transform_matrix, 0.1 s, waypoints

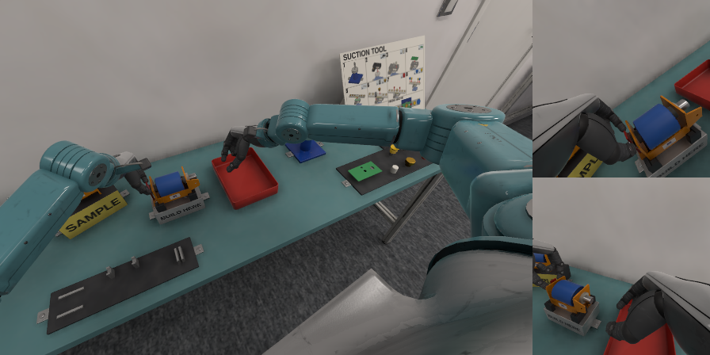R 543 -200 151, 6 57 -82, 99 -11 0, 15, tips 15 26 124, 15 68 126, 6 43 75. L 607 3 126, 0 -19 -98, -99 12 -2, 13, tips 15 -27 125, 16 -67 125, 7 -43 74. Base. Head -33 48. Camera 112 -43 584, 57 -36 -74, -54 -84 0
right matrix: 0.095 0.993 0.063 0.543 0.812 -0.114 0.573 -0.200 0.577 -0.004 -0.817 0.151; gripper: 0.015; thumb: 0.015 0.026 0.124; index: 0.015 0.068 0.126; middle: 0.006 0.043 0.075
left matrix: -0.123 -0.992 0.001 0.607 -0.975 0.121 -0.186 0.003 0.184 -0.024 -0.983 0.126; gripper: 0.013; thumb: 0.015 -0.027 0.125; index: 0.016 -0.067 0.125; middle: 0.007 -0.043 0.074
base: 0.000 0.000 0.000
head: -0.572 0.833

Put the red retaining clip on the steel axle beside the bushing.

right matrix: 0.099 0.993 0.059 0.543 0.813 -0.115 0.570 -0.200 0.573 -0.009 -0.819 0.151; thumb: 0.015 0.025 0.124; middle: 0.006 0.043 0.074
left matrix: -0.123 -0.992 0.001 0.608 -0.975 0.121 -0.186 0.013 0.185 -0.024 -0.983 0.131; gripper: 0.012; index: 0.015 -0.067 0.126; middle: 0.007 -0.043 0.075
base: 0.000 0.001 0.001
head: -0.570 0.833
